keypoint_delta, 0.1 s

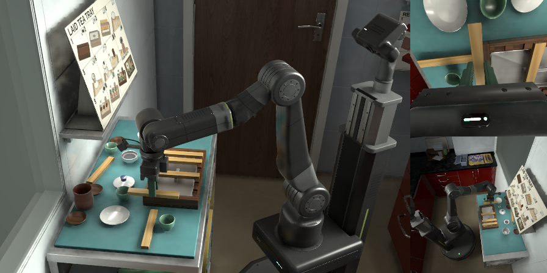R -133 843 1064, 0 100 -1, 11 1 99, 21. Base. Camera 927, 1 52 85, 100 -2 0

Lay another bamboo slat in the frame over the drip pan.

R535495528504501522499501481
